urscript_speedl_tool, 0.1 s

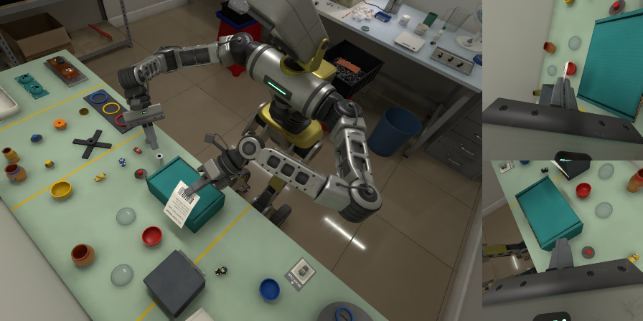R -189 684 538, 33 74 -58, -87 0 -49, 0. L -56 649 362, -72 63 -31, 43 74 51, 0. Base. Camera 833, 10 80 59, 99 -13 0

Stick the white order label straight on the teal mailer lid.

speedl(in_tool([0.000, 0.000, 0.000, 0.00, 0.00, 0.00]), a=5) # right
rq_move(255) # right
speedl(in_tool([0.162, 0.081, -0.037, 0.00, 0.00, 0.00]), a=5) # left
rq_move(255) # left
set_base([0.000, 0.000, 0.00])
